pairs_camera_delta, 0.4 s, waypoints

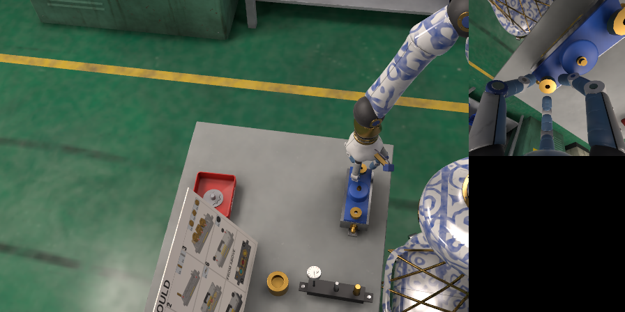R 337 28 1685, 10 52 85, -99 11 5, 43, tips 0 -29 146, 25 15 147, -26 15 147. Base. Camera 1558, -9 -52 -85

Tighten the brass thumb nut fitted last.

position x=-3 y=+1 z=+0 rotation rx=-4.6 ry=-26.8 rz=-43.9 grip=+1 thumb thumb_x=+0 thumb_y=+0 thumb_z=+0 index index_x=+0 index_y=+0 index_z=+0 middle middle_x=+0 middle_y=+0 middle_z=+0 | base forward=+0 left=+0 turn_left=+0.0
